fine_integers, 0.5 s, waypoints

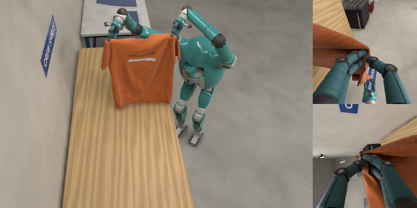R 669 -385 1411, 93 24 -27, -25 -12 -96, 0, tips 0 -4 145, 12 3 147, -12 4 147. L 415 -77 1418, 96 8 -28, 28 3 96, 0, tips 0 7 145, 12 -4 147, -12 -3 147. Base. Camera 1790 620 2375, -60 -35 -72, -53 85 3
66948,-38491,141124,-15782,11605,-9413,0,0,-358,14533,1151,325,14726,-1151,394,14671,41519,-7742,141832,13558,14939,11113,0,0,696,14520,1152,-409,14721,-1151,-267,14699,0,0,0

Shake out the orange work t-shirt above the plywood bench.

70292,-35553,136637,-17131,11526,-9435,0,0,2513,12586,1152,-2045,13309,-1151,-2032,13313,44989,-4800,137368,13766,16590,10830,0,0,-2153,12670,1151,2023,13312,-1151,2054,13301,2,17,0
